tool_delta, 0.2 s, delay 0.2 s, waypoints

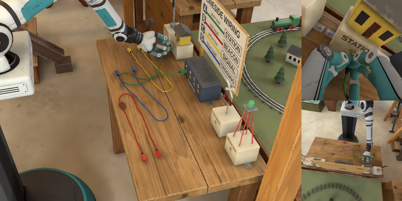R 79 947 1509, 88 45 18, 5 30 -95, 7, tips 0 -11 140, 3 -2 136, 6 7 139, -2 13 141, -11 -10 141. Base. Camera 997, 0 65 76, 100 0 0

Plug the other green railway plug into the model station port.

R501500501500502500501t500516489i483507485m484480480r512474478l527517476 B500500500
